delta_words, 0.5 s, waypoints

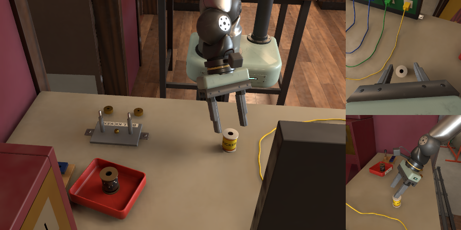R 137 518 605, 20 84 -50, -93 0 -37, 56. Camera 601, 0 63 78, 100 -1 0

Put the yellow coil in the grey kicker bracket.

R right 5 down 4 away 8 ccw 1
